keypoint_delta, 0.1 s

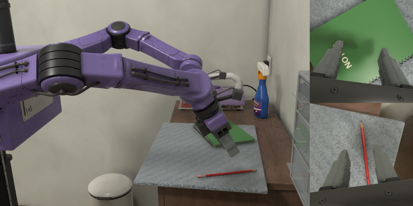R 189 402 875, 47 87 11, 19 2 -98, 40. L 212 426 1184, 44 87 -23, -45 -1 -89, 60. Camera 499, -1 29 96, 100 4 0

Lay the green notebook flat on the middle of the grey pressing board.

R506517503493507492490505491 L508522495488508508487507509
